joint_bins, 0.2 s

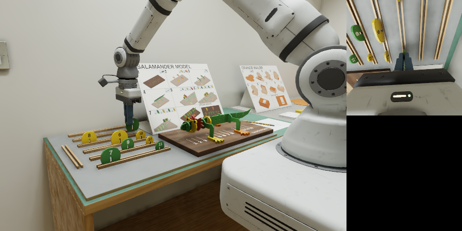R joints -14 43 92 -1 45 -74, 630 145 72, 0 -1 -100, 100 -2 0, 4. Torso joints 546. Base. Camera -97 521 293, 76 -61 -24, -62 -78 2

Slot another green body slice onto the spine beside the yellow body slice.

129 114 127 128 143 129 0 128 128 128 128
